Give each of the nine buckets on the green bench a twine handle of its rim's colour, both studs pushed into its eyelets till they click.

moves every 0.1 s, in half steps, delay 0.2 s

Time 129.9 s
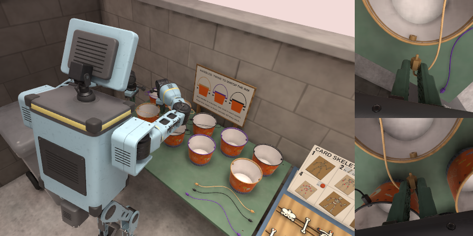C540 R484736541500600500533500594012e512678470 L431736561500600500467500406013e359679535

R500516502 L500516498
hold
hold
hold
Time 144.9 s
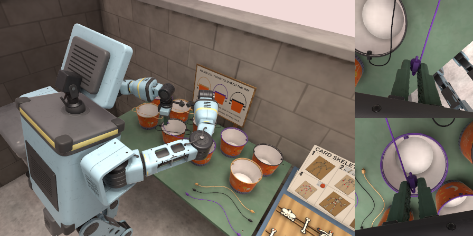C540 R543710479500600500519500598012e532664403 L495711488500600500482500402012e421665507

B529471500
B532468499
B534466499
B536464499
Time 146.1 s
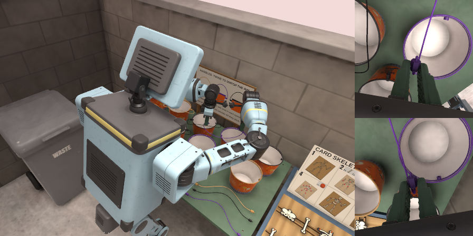C540 R603711482500600500520500598012e591664407 L555712492500600500481500402012e481665511

B521479499
B516484500
B511489500
B506494500
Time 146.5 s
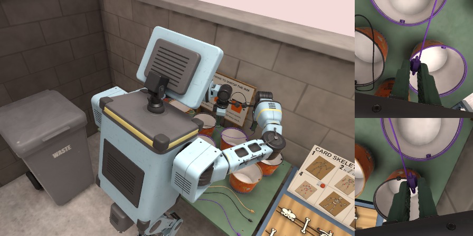C540 R621711483500600500520500598012e609664408 L572712493500600500480500402012e499665512

hold
hold
hold
hold
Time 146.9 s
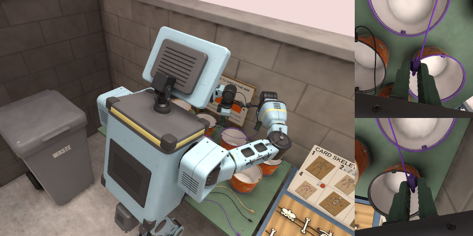C540 R624711483500600500520500598012e611664408 L575712493500600500480500402012e501665512

hold
hold
hold
hold
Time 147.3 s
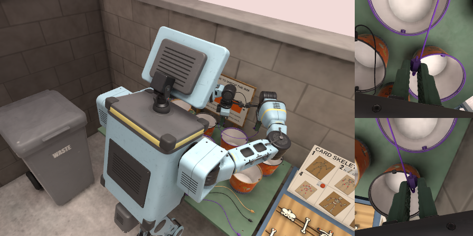C540 R623711483500600500520500598012e611664408 L575712493500600500481500402012e501665512

R503520505 L499520506
R510542511500498500500 L495542511500498500500
R515566516 L493566519
R516578518500498498500 L492576523500498500500
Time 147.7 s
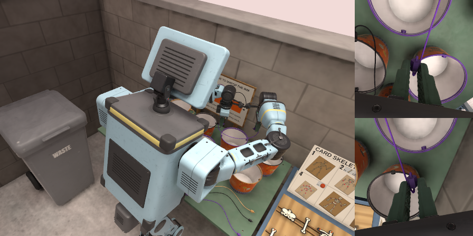C540 R624714484500600500520500598012e611665408 L575714494500600500481500402012e501666513

R512582517500496498500 L493580521498496500500
R511578515 L496576516
R505568512 L500566510
R500558506 L501556504e500522494
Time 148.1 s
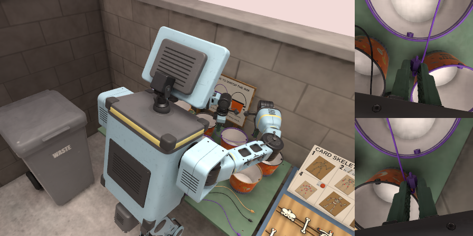C540 R627730488500600500517500598012e608672413 L573731498500600499483499401012e498675514

R499540504 L503542503e501512494
R499528504 L504530501
R500516502 L502516500
L500504500
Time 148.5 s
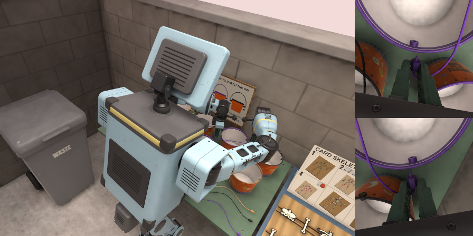C540 R627742489500600500518500598012e605679416 L573743499500600500483500402012e498681513

R500500500
hold
hold
hold
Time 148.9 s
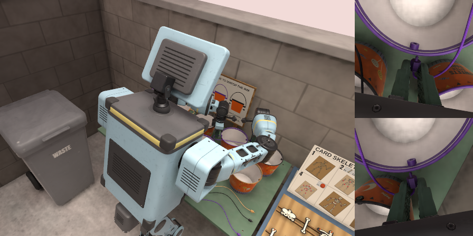C540 R627743490500600500518500598012e605679416 L573743499500600500483500402012e498681513

R497498505 L505500505
R493498511500498502500 L508500510500498500500
R491500510 L511498507
R490500506 L512500501
R491502502 L509502498
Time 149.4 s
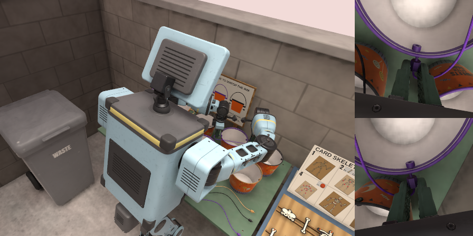C540 R626742491499600500517500599012e604679418 L574743501500600500484500401012e499681512

L504502499
R496504501 L504502499500500498500
L504502499
L502502499
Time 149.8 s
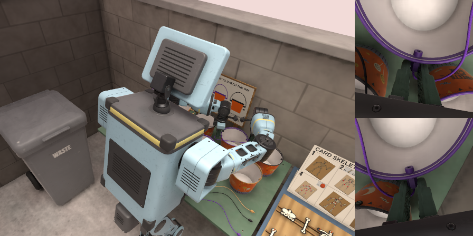C540 R625743491500600500517500599012e604680418 L576744501499600500484500401012e500681511

R496502501
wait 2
R491500502 L509500496
R485500502 L516500496
R481500503 L518500494
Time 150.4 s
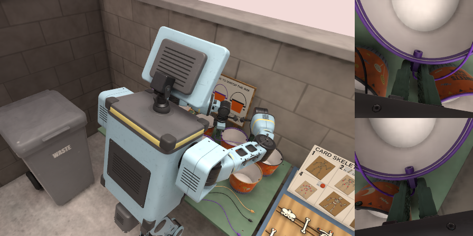C540 R625743491500600500517500599012e604680418 L576744501500600500484500401012e500681510

R478500505 L517500496
L516500496500500498500
L512500495
R493500504 L503500497
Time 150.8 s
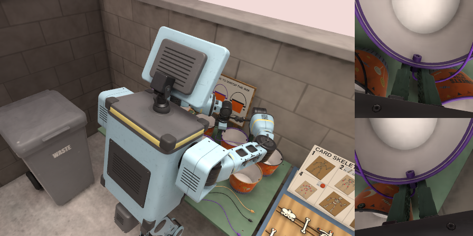C540 R624743491501600499518500598013e604680417 L578744501498600500484500401012e503681508

R499500504 L494500499
R501500502 L494500500
L496500501
hold
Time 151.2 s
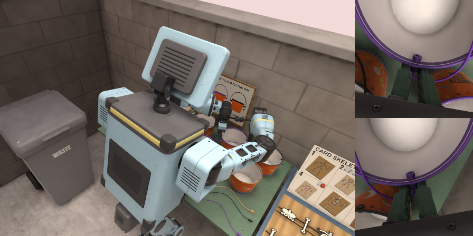C540 R623743492499600500517500599012e604680418 L577744500500600500484500401012e501681509

hold
R504500499500500498515 L498500501500500502515
R504500499499500498513e502492500 L498500501500500500513
Re501492502 L498500501
R500500500500500500500
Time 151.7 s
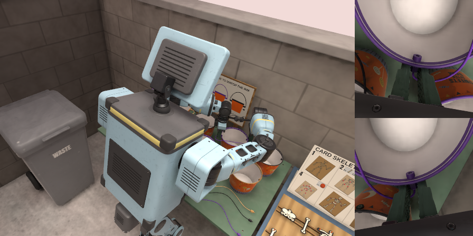C540 R624743492499600500517500599019e604680418 L577744500500600500484500401016e501681509

R500498500 L500498500
R502486499 L500488500
R504474499 L498474501500498502500
R502462500500506500500 L496462501500496502500
